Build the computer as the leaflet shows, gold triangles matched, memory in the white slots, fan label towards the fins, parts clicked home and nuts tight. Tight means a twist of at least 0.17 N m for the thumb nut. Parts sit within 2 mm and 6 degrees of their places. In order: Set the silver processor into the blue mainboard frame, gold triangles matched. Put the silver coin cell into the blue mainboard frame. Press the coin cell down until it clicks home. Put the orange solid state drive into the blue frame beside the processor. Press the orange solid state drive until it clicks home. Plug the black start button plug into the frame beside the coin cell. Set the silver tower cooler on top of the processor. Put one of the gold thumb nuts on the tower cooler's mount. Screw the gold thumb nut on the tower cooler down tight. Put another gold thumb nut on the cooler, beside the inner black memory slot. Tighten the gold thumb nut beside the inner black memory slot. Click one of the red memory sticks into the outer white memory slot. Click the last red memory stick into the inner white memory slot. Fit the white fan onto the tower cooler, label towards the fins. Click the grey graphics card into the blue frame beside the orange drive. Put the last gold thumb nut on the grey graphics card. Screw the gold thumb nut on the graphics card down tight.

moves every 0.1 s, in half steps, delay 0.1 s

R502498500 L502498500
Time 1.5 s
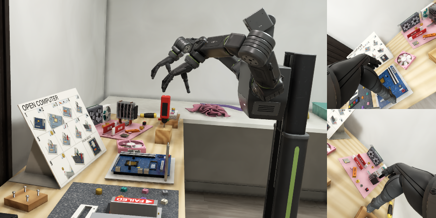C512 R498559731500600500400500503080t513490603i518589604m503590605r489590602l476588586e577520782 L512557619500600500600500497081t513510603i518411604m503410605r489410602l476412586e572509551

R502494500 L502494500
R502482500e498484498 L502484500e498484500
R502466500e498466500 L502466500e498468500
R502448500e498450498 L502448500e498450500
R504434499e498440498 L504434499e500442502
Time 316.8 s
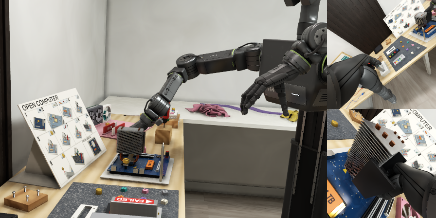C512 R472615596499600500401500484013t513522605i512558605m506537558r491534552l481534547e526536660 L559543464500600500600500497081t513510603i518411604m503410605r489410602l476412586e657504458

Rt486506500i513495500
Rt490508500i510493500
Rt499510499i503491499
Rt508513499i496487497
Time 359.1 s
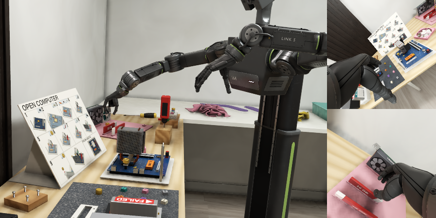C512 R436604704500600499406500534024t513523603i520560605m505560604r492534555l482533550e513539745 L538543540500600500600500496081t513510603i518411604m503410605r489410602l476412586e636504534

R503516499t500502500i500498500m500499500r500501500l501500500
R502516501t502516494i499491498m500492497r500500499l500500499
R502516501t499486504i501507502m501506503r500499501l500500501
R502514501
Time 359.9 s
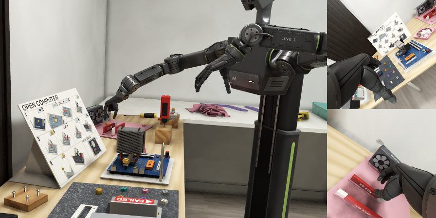C512 R436609704500600499406500534023t513522604i520558605m506558606r492533555l482533550e513541744 L538543540500600500600500496081t513510603i518411604m503410605r489410602l476412586e636504534

hold
hold
hold
R501514496502500501500
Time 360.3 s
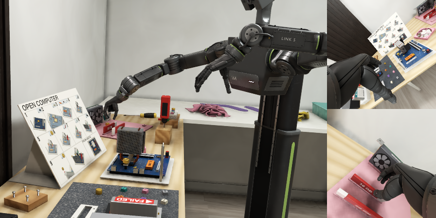C512 R436610704500600499406500534024t513521604i520558605m506558606r492533555l482533550e513541743 L538543540500600500600500496081t513510603i518411604m503410605r489410602l476412586e636504534

R502528494
R502540494
R501542496
R503534499
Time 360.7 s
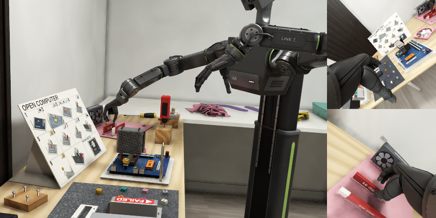C512 R436614703500600500406500534024t513521604i520558605m506558606r492533555l482533550e513543742 L538543540500600500600500496081t513510603i518411604m503410605r489410602l476412586e636504534

R502524501
R502512501
hold
hold
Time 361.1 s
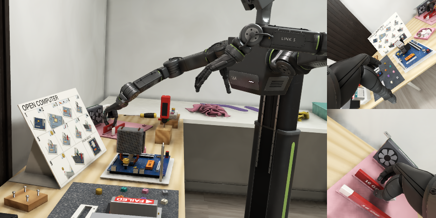C512 R436618703500600500406500534024t513521604i520558605m506558606r492533555l482533550e512545740 L538543540500600500600500496081t513510603i518411604m503410605r489410602l476412586e636504534

hold
Rt500503500i500498500m500496500
Rt500505500i500496500m500494500
Rt500505500i500496500
Rt500504500i500496500m500494499
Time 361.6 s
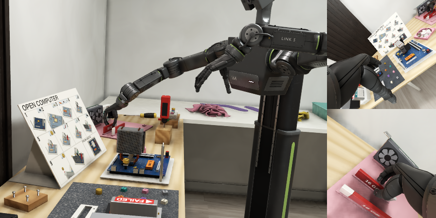C512 R436618703500600500406500534020t513523604i520556605m506555606r492533555l482533550e512546740 L538543540500600500600500496081t513510603i518411604m503410605r489410602l476412586e636504534

Rt500504500i500496500m500494500
Rt500504500i500495500m500494500
Rt500504500i500495500m500495500
Rt500504500i500495500m500494500
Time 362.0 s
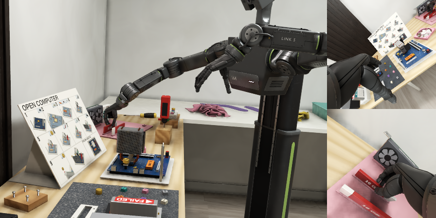C512 R436618703500600500406500534009t513528605i520551605m506548606r492533555l482533550e512546740 L538543540500600500600500496081t513510603i518411604m503410605r489410602l476412586e636504534

Rt499500500i500495500m500499500
Ri500495500
Rt500502499i500496500m499498499
Rt502523491i498492496m498488494r500501499l500500499
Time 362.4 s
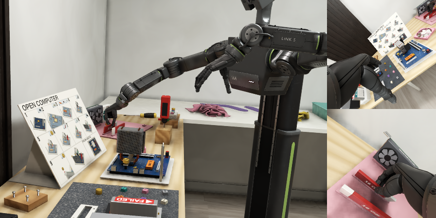C512 R436618703500600500406500534005t513528605i520546606m506546606r492533555l482533550e512546740 L538543540500600500600500496081t513510603i518411604m503410605r489410602l476412586e636504534

Rt506540477i495484490m498479487r500500498l500500498
Rt509548463i494477485m498474481r500500497l501500498
Rl501500498
Rt509545464r500500498l501500498
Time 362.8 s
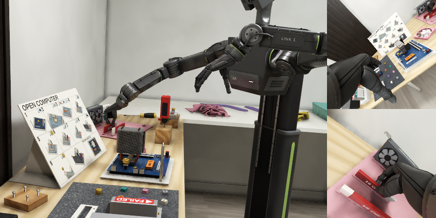C512 R436618703500600500406500534001t513531604i521544605m504544605r492534554l482533548e512546740 L538543540500600500600500496081t513510603i518411604m503410605r489410602l476412586e636504534

Rr500500498
Rt508544465r500500498l500500498
hold
Ri495476485r500500498l500500498
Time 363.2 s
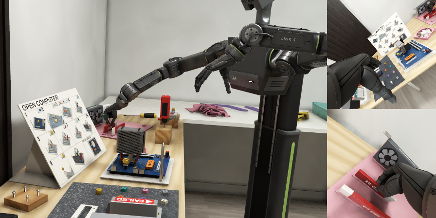C512 R435618703500600500406500534000t513532604i519545605m505545606r492533551l482533546e512546740 L538543540500600500600500496081t513510603i518411604m503410605r489410602l476412586e636505534

hold
Rt509544465m497474480r500500498l500501498
hold
Ri495476485
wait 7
R502494501
R502488501
R502482501
R503478499
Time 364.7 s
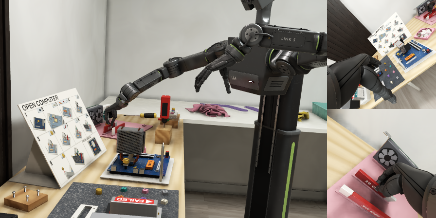C512 R435618703500600500406500534000t513532604i519545605m505545606r492533548l482534544e512545740 L538543540500600500600500496081t513510603i518411604m503410605r489410602l476412586e636505534

R503474499
R503466499
R504450495500498500500
R510430485500494500500
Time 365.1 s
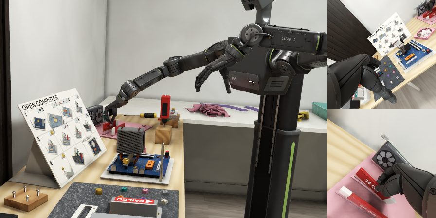C512 R436614703500600500406500534000t514532604i519545605m505544605r492533548l482534544e513544741 L538543540500600500600500496081t513510603i518411604m503410605r489410602l476412586e636505534

R527412455500482500500e498464516
R542402422500470500500
R558408392500460500500
R567420374500456500500
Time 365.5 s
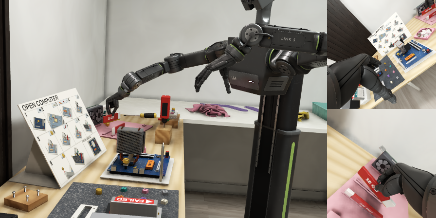C512 R438602697500600500404499527000t516532604i520546605m505543605r492533548l482534544e513539744 L538543541500600500600500496081t513510603i518411604m503410605r489410602l476412586e636504534

R573436361500452500500
R575448355501452498500
R576460352501452498500e471506450
R579466351500452500500e468508440
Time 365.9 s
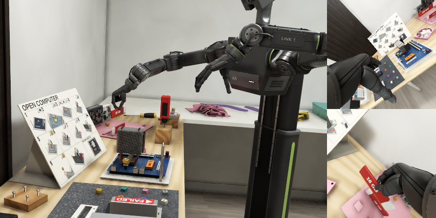C512 R449591677499600501400499503000t517533603i519547605m505542605r492533548l482534544e511538742 L538543540500600500600500496081t513510603i518411604m503410605r489410602l476412586e636504534

R578472352498452499500e468510434
R576478358498452499500e471514428
R568484372498454499500e474512431
R557488394500460500500
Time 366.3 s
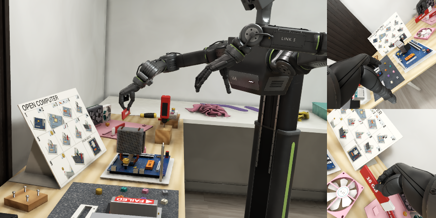C512 R460587654500600501403500477000t517533603i519547605m505542605r492533548l482534544e506539732 L538543540500600500600500496081t513510603i518411604m503410605r489410602l476412586e636504534

R538492431500472500500
R523494464
hold
R503498499498498499500
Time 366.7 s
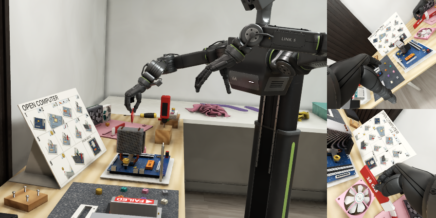C512 R468585640499600501408500460000t517533603i519547605m505542605r492533548l482534544e503541724 L538543540500600500600500496081t513510603i518411604m503410605r489410602l476412586e636505534

hold
hold
hold
B501495503
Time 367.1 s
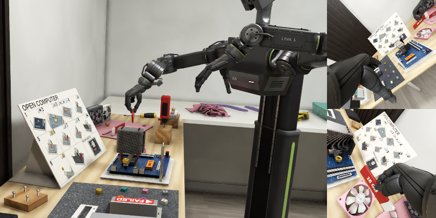C512 R468585639500600500409500459000t517533603i519547605m505542605r492533548l482534544e503541724 L538543540500600500600500496081t513510603i518411604m503410605r489410602l476412586e636505534

B501485507
B502473513
B503462518
R498500510 B505452522
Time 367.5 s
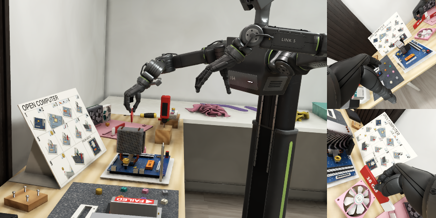C512 R466585640500600501409500458000t517533603i519547606m505542605r492533548l482534544e499541727 L538544542500600501600500498081t513510603i518411604m503410605r489410602l476412586e635505539

B505444525
B506438529
B507434531
B507432532
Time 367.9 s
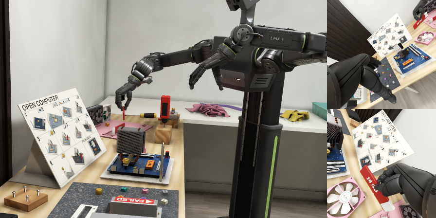C512 R455586649500600500413500451000t517533603i519547606m505542605r492533548l482534544e482541737 L534543557500600500600500505081t513510603i518411604m503410605r489410602l476412586e632504559

B507431532
B507433532
B507436530
B506442527
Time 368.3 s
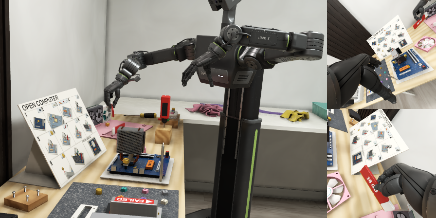C512 R441585658500600500418500443000t517533603i519547606m505542605r492533548l482534544e460541748 L528543574500600500599500514081t513510603i518411604m503410605r489410602l476412586e625505585

B505449524
B503459520
B502469515
B502479509
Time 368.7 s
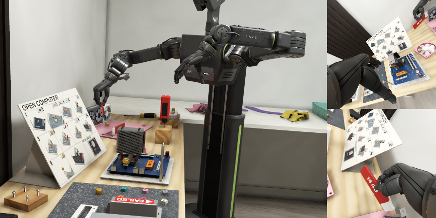C512 R429586664500600500422500438000t517533603i519547606m505542605r492533548l482534544e442541755 L522543586500600500598500521081t513510603i518411604m503410605r489410602l476412586e619505604

B501490504
hold
hold
hold
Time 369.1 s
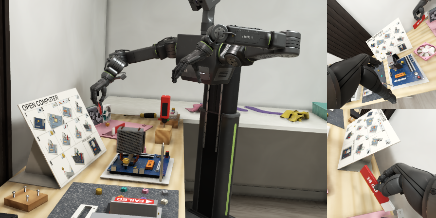C512 R426586666500600500423500436000t517533603i519547606m505542605r492533548l482534544e437541756 L520543589500600500597500523081t513510603i518411604m503410605r489410602l476412586e617505609

hold
hold
hold
hold
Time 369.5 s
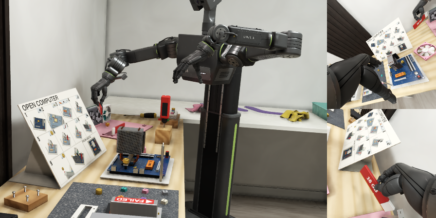C512 R426585665500600500423500436000t517533603i519547606m505542605r492533548l482534544e438541756 L521543589500600500597500523081t513510603i518411604m503410605r489410602l476412586e617505609

hold
R517500485499488502500
R535504467499474502500
R561510436496454502500
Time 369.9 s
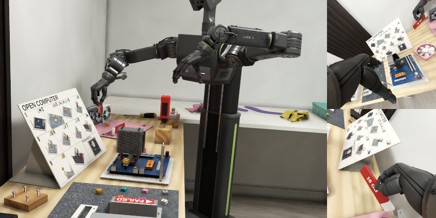C512 R427585665500600500424500436000t517533603i519547606m505542605r492533548l482534544e437541756 L521543589500600500597500523081t513510603i518411604m503410605r489410602l476412586e617505609

R584516413496442502500
R599520397494434501500
R606524390494434501500e514516413
R608526388494434501500
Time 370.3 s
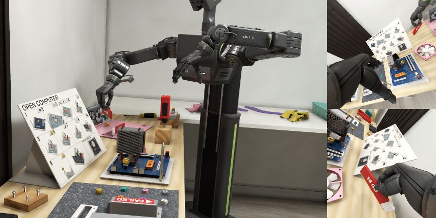C512 R438588653499600498444498417000t517533603i519547606m505542605r492533548l482534544e438543748 L521543589500600500597500523081t513510603i518411604m503410605r489410602l476412586e617505609

R608528388493434500500
R608530388493436500500
R606534390493436500500
R604540390493434500500
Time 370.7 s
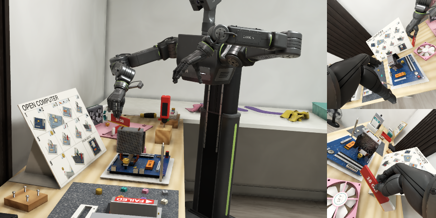C512 R454592635500600496476496403000t518533603i519547606m505542605r492533548l482534544e442546733 L521543589500600500597500523081t513510603i518411604m503410605r489410602l476412586e617505609

R601546394494434498500
R590552405492438497500
R575554421492446497500
R554554446494460498500
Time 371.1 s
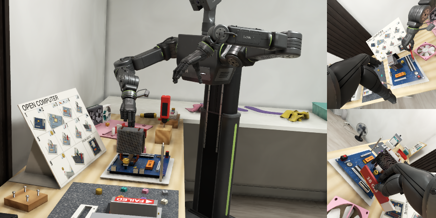C512 R470599618503600494512494401000t518533603i519547606m505542605r492533548l482534544e450549716 L521543589500600500597500523081t513510603i518411604m503410605r489410602l476412586e617505609

R534548465496474499500
R518534483
hold
hold
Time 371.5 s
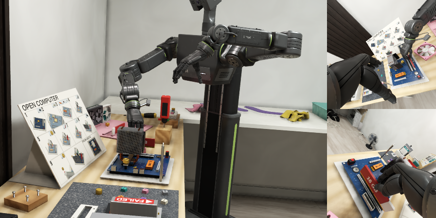C512 R477608610505600493529491405000t518533603i519547606m505542605r492533548l482534544e459552708 L521543589500600500597500523081t513510603i518411604m503410605r489410602l476412586e617505609

hold
hold
R499504502
R494510501e506498492
R493516500
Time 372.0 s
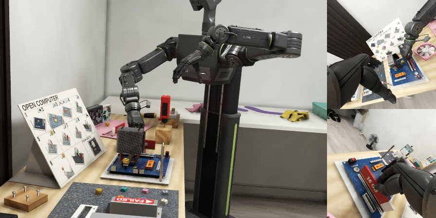C512 R477609610505600492530491405000t518533603i519547606m505542605r492533548l482534544e459553707 L521543589500600500597500523081t513510603i518411604m503410605r489410602l476412586e617505609

R493514502
R496510502
R498504503
hold
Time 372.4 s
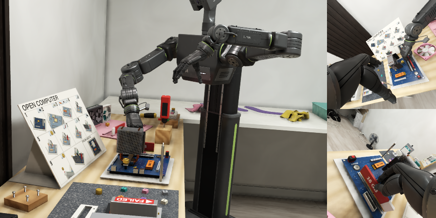C512 R476611609505600492530491405000t518533603i519547606m505542605r492533548l482534544e460553707 L521543589500600500597500523081t513510603i518411604m503410605r489410602l476412586e617505609

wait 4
R501498506500498500500
hold
hold
hold
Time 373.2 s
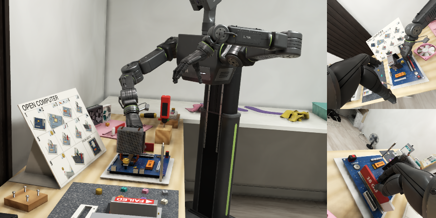C512 R476611609505600492531491405000t518533603i519547606m505542605r492533548l482534544e460553707 L521543589500600500597500523081t513510603i518411604m503410605r489410602l476412586e617505609

hold
R499498502501500498500
R500500500504502498500
R500502500
R500506500
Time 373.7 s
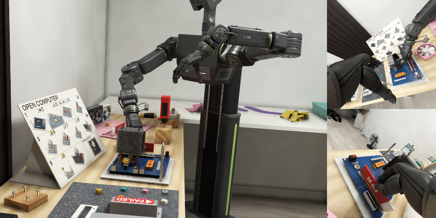C512 R476612609506600493531492405000t518533603i519547606m505542605r492533548l482534544e461553706 L521543589500600500597500523081t513510603i518411604m503410605r489410602l476412586e617505609

R500508503
R500510503
R502510504
R500510503
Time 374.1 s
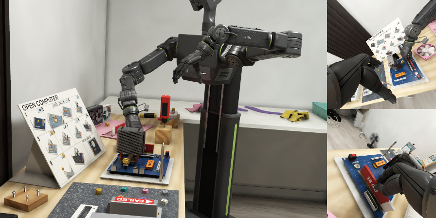C512 R476613609506600494530493405000t518533603i519547606m505542605r492533548l482534544e462553706 L521543589500600500597500523081t513510603i518411604m503410605r489410602l476412586e617505609

R500508503
hold
hold
hold
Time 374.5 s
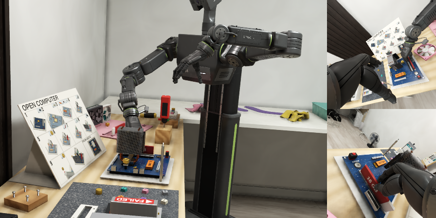C512 R476614609506600494530492405000t518533603i519547606m505542605r492533548l482534544e462554705 L521543589500600500597500523081t513510603i518411604m503410605r489410602l476412586e617505609

R499504504
R499508504
R499514504
R501520506
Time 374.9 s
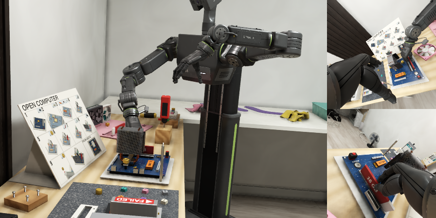C512 R476615609506600494530492405000t518533603i519547606m505542605r492533548l482534544e463554705 L521543589500600500597500523081t513510603i518411604m503410605r489410602l476412586e617505609

R501524506
R501526506
R499528504
R499530504
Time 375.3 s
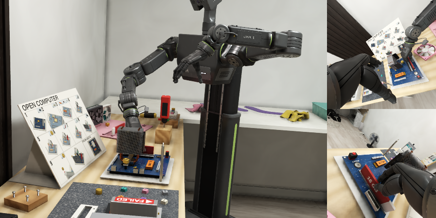C512 R476615609506600493530492405000t518533603i519547605m505542604r492533548l482534544e463555705 L521543589500600500597500523081t513510603i518411604m503410605r489410602l476412586e617504609

R500530507
hold
hold
R500528507
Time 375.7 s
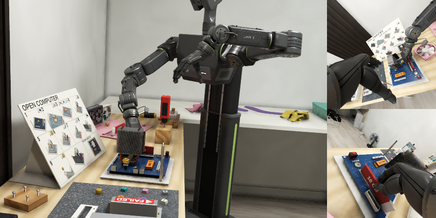C512 R476615609506600493530491405000t519534603i519547605m505541604r492533548l482534544e464555704 L521543589500600500597500523081t513510603i518411604m503410605r489410602l476412586e616504609

hold
hold
hold
R500516507502500501500t501535477i496480489m498482487
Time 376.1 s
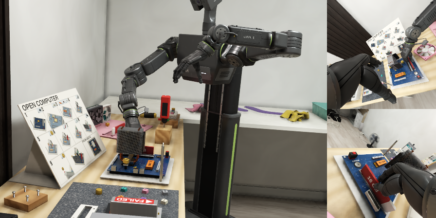C512 R476616609506600493530491405000t520534603i519547605m505541604r492533548l482534544e464555704 L521543589500600500597500523081t513510603i518411604m503410605r489410602l476412586e616504609

R501506506500500500500t500513494i499493497m499493496
R501504506t500499500i500501500m500501500
R501504506500500500500i499501500
Rt499498500i499501500m501502500
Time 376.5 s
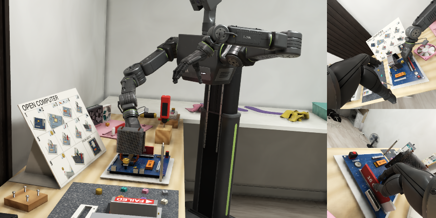C512 R476616609506600493530491405001t521532603i520549606m504542604r492533548l482534544e463555705 L521543589500600500597500523081t513510603i518411604m503410605r489410602l476412586e616505609

Rt499498500i500502500m500502500
Rt498495500i500505500m500508500r500500501l500500501
Rt495492501i501507500m500511501r500500502l500499503
Rt494494501i501504500r500501504l500499502
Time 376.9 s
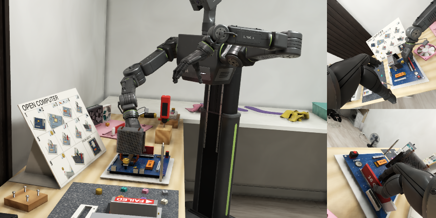C512 R476616609506600493531491405009t519528603i519552606m505547604r492533549l482534544e463556705 L521543589500600500597500523081t513510603i518411604m503410605r489410602l476412586e617505609

Rr500500503l500499505
R500492503t497497501i500502500m500505501
R499482504r500500502
R497462510500498500500t499498500i500502500r500500502
